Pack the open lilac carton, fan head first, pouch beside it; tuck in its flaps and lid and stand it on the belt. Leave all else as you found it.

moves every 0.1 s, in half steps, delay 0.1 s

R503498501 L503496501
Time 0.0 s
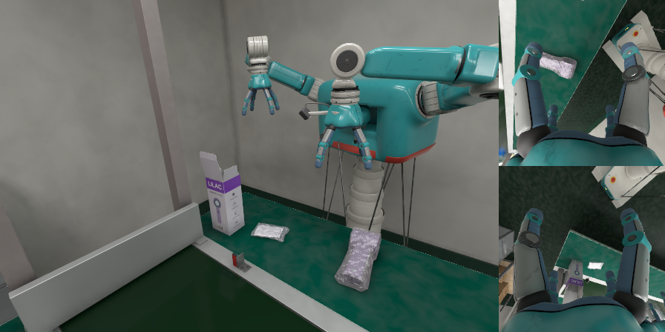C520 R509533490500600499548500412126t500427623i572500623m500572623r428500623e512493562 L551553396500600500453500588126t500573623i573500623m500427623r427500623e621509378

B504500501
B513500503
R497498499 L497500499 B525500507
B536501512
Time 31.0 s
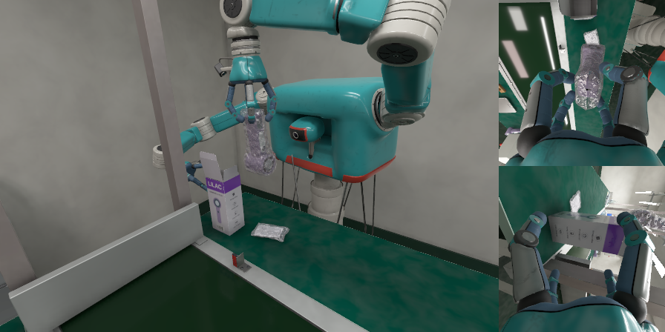C520 R456583433573529439472430434122t500432623i567500623m500567623r433500623e445558532 L496523398500600500496500600049t500541623i521500620m500479620r464500623e558487364

R514512486497502491500e515536488 L440472575500494500500i499503499m497505498r518503495
R512508487497502492500e513528489 L435480567500496500500i499503499m497504498r518503495
R509504490498502494500 L439488555i499503499m497504498r518503495
R510504492499500496500 L451492540i499503500m497504499r518503495
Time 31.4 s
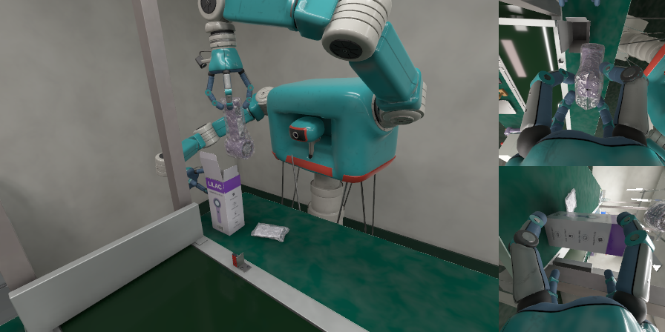C520 R459585430574523437467431436122t500432623i567500623m500567623r433500623e448564530 L483519412501600500492500600049t500541623i521500620m500479620r464500623e545485379

R508504493499500496500 L465496526i499504500m497504499r518503495
R509502495 L478496517i499504500m497504499r518503495
R506500498499502498500 L491496510i499504500m497504498r518503495
Li499504500m497504498r518503495
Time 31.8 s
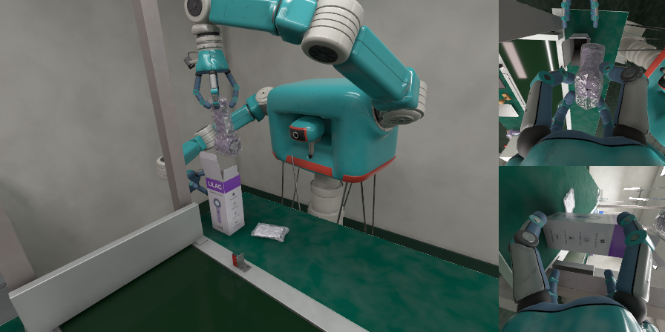C520 R460586428574521436465431437122t500432623i567500623m500567623r433500623e449566529 L477519416500600500492500600049t500541623i521500620m500479620r464500623e540485386

Li499504500m497504498r518503495
Li499504500m497504499r518503495
Li499504500m497504499r518503495
R501496502 Li499504500m497504499r518503495
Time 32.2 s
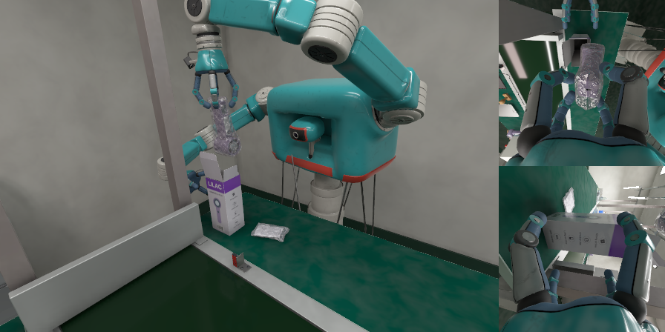C520 R460586428574521436465431437122t500432623i567500623m500567623r433500623e449566529 L477519416500600500493500600049t500541623i521500620m500479620r464500623e540485386

R501494502 L502496499i499504500m497504499r518503495
R503492501 Li499504499m497504498r518503495
R503494501 L500496500i499504499m497504498r518503495
Li499504499m497504498r518503495
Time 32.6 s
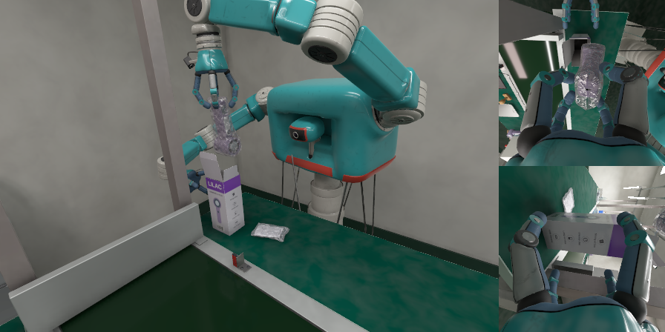C520 R460586428574521436465431437122t500432623i567500623m500567623r433500623e448566529 L477519416500600500492500600049t500541623i521500620m500479620r464500623e540485386

Li499504500m497504499r518503495
L503496501i499504500m497504499r518503495
L502498499497498503500i499504500m497504499r518503495
L499500498495498504500i499504500m497504499r518504495
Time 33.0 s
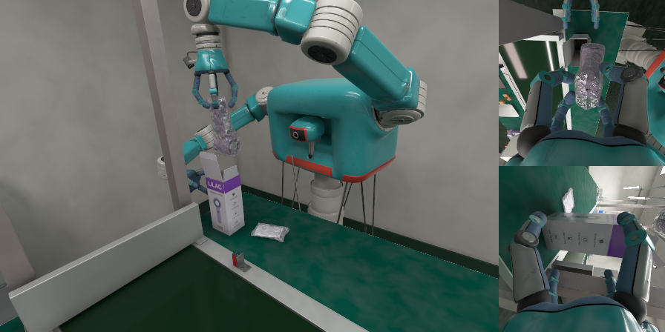C520 R460586429574521436465431437122t500432623i567500623m500567623r433500623e448566529 L477519416499600499492501600049t500541623i521500620m500479620r464500623e540485386

L497504497491498505500i499504500m497504499r518504495
L494508496488496507500i499504500m497504499r518504495
L493512494486496507500i499504499m497504498r518504495
L494518496488498507500i499504499m497504498r518504495
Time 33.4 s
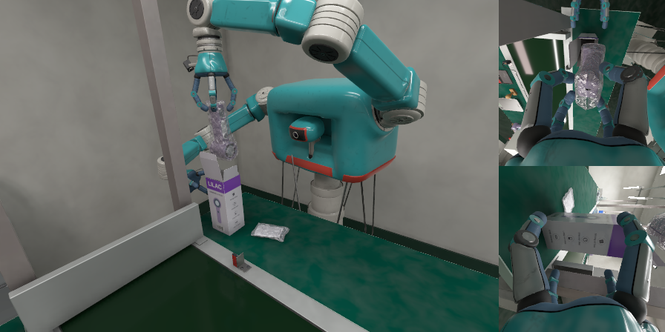C520 R460586429574521436465431437122t500432623i567500623m500567623r433500623e448566529 L475521414495599491490509599049t500541623i521500620m500479620r464500623e540485386

L497530497492498503500i499504499m497504498r518504495
L500542500496498501500i499504500m497504499r518504495
L500548500i499504500m497504499r518504495
L502550499i499504500m497504499r518504495e499516485
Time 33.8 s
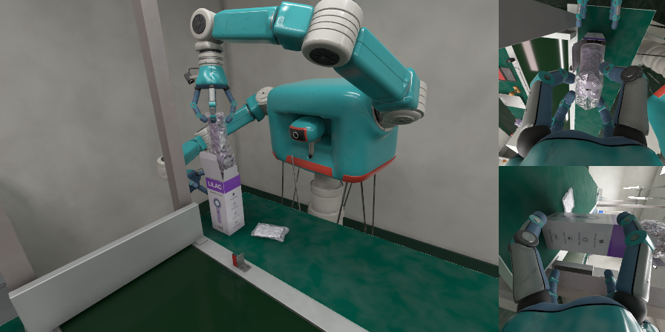C520 R460586429574521436465431437122t500432623i567500623m500567623r433500623e448566529 L474530414493599487488512599049t500541623i521500620m500479620r464500623e540488384

L502558499i499504500m497504499r518504495e497518486
L500564500502500499500i499504500m497504499r518504495
L500570500i499504499m497504498r518504495
L500574500i499504499m496504498r518504495
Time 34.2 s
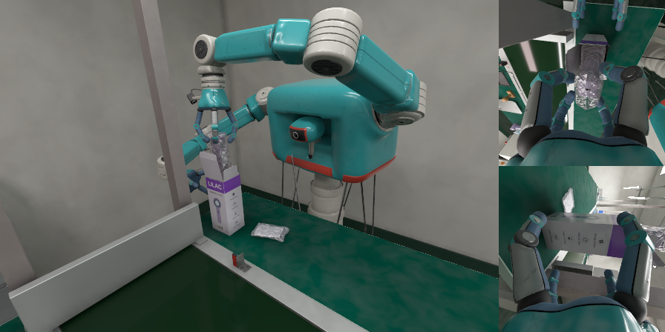C520 R460586428574521436465431437122t500432623i567500623m500567623r433500623e448566529 L474544413494599488488511599049t500541623i521500620m500479620r464500623e539493380

L500572500502500499500i499504499m496504498r518504495
L499562498i500504500m496503499r518504495
L499550496501500497500i500504500m496503499r518504495
L499540496503500497500i500504500m496503499r518504495
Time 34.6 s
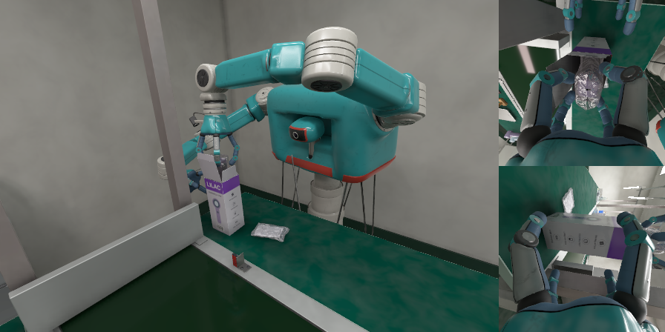C520 R460586428574521436465431437122t500432623i567500623m500567623r433500623e448566529 L474559413495599489488511599049t500541623i521500620m500479620r464500623e536500378

L497526497i499504500m496504499r518504495
L499518498502500499500i499504500m496504499r518504495
L500508500i499504500m496504499r518504495
Li499504500m496504498r518504495
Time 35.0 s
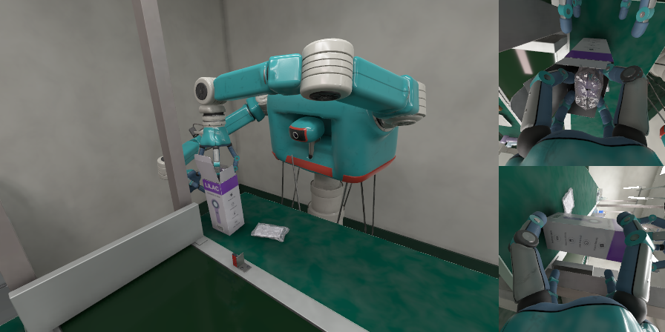C520 R460586429574521436465431437122t500432623i567500623m500567623r433500623e448566529 L473564412496599490489509599049t500541623i521500620m500479620r464500623e536503377

Li499504500m496504498r518504495
L503498501i499505499m496504498r518504495
Lt500487498i499503500m497503499r516503496
L503496503t500494499i500502500m499501500r508502499
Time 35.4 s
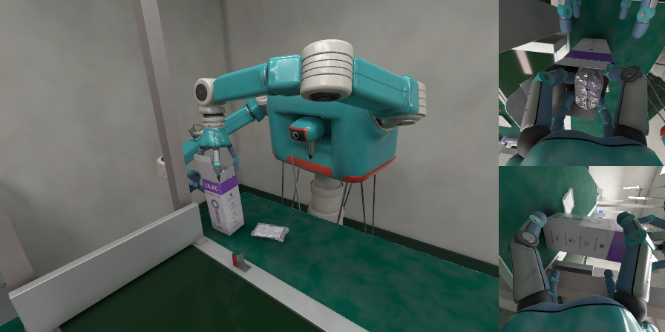C520 R460586429574521436465431437122t500432623i567500623m500567623r433500623e448566529 L473564412496599490489509599049t500541623i521500620m500479620r464500623e536504377

L507496506t500501500m500499500r499500500
L508494510t500502500i502500500m500498500r498500500
L508492510t500503500i504500500m500497500r497500500
L507490506t500504500i505500500m500496500r496500500
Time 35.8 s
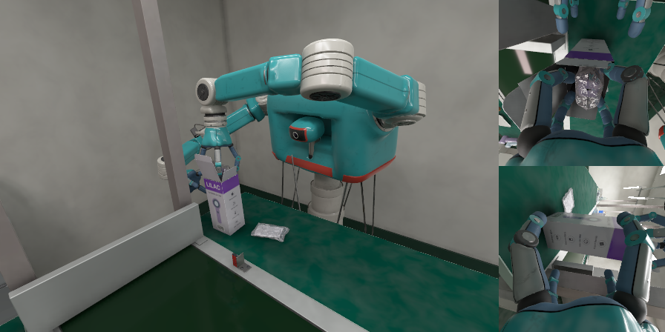C520 R460586429574521436465431437122t500432623i567500623m500567623r433500623e448566529 L474564414496599490488509599052t500542623i522500620m500477620r462500624e536503377

L503488503t500506500i514500502m500486502r494500500
L503478501t500507500i517500502m500483502
L503464503t500501500i515500502m500486502r497500499
L515454505501492502500t500496500m500491501r500500499
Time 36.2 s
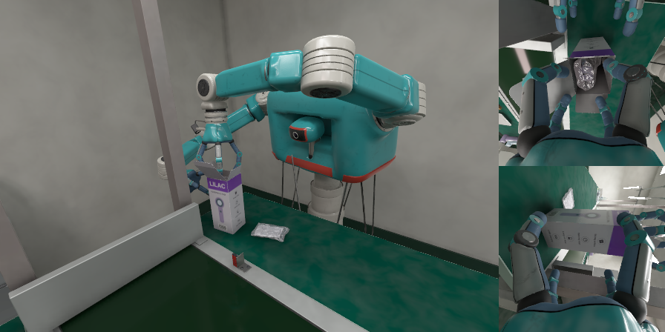C520 R460586429574521436465431437122t500432623i567500623m500567623r433500623e448566529 L475560414496599490488509599073t500548623i538500622m500462622r457500624e536501378

L525446505504482505500t500494500
L541452502507468508500t500496500
L554464495510456511500i501500500
L562478483513448512500e560472450
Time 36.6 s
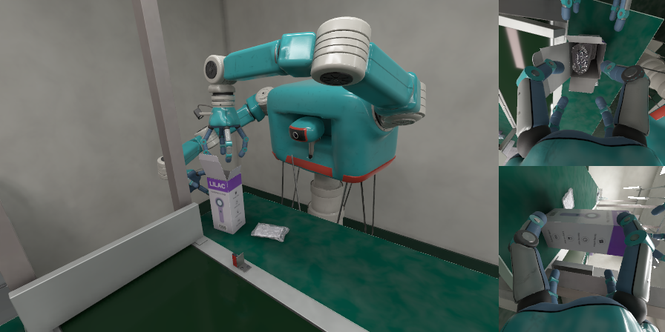C520 R460586429574521436465431437122t500432623i567500623m500567623r433500623e448566529 L483550414492600494466503594071t500543623i541500623m500458623r458500623e544495372

L564490470514442514500e571478444
L563500457516438513500e578490439
L561506452518438513500e581498442
L558508449519440510500e584502445
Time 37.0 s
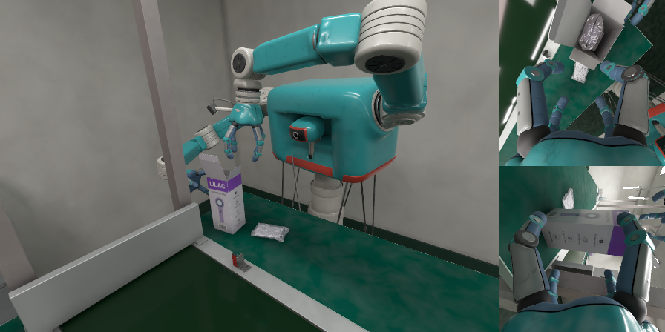C520 R460586429574521436465431437122t500432623i567500623m500567623r433500623e448566529 L496550406483599500430488570071t500543623i542500623m500458623r458500623e561491360

L559510451519440510500e586506451
L551520460521438509500e579510460
L543532471522440509500
L531548486524442508500
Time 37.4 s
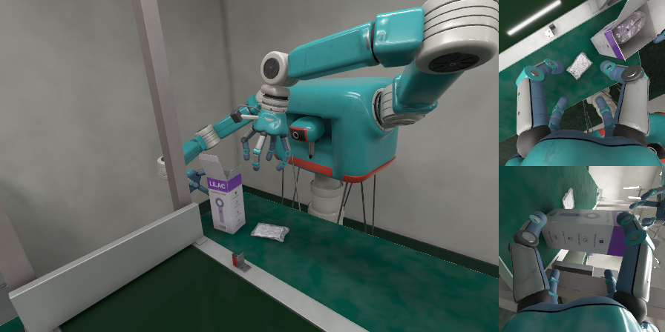C520 R460586429574521436465431437122t500432623i567500623m500567623r433500623e448566529 L506555397474597506408474530071t500543623i542500623m500458623r458500623e577494351

L523562498526440507500
L518570508527442505500
L513572512527442505500
L513572512525448505500
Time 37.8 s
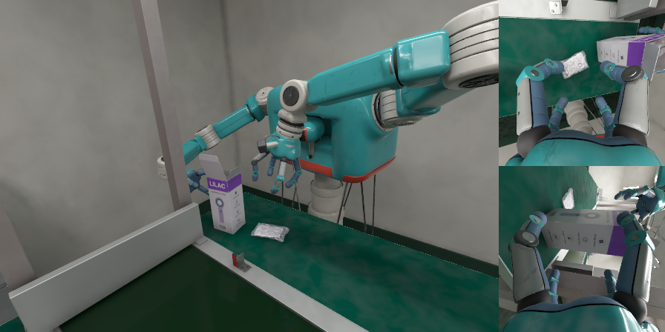C520 R460586429574521436465431437122t500432623i567500623m500567623r433500623e448566529 L510570398466593512407468483072t500543623i542500623m500458623r458500623e582501346

L513568512523456504500e498538488
L510552511516468503500
L508536510509480501500
L504518505
